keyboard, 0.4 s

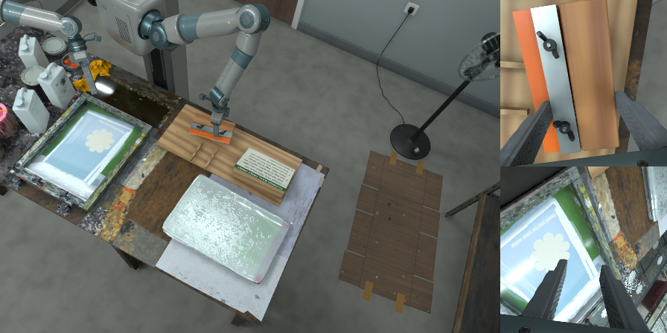R -528 1315 1010, 23 80 -55, 32 -60 -73, 46. L 9 1502 985, 1 100 6, 23 -6 97, 87. Base. Camera 1579, 9 88 46, 99 -11 0

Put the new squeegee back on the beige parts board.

L> d13 f28 w1 k2 e1 j1 x12
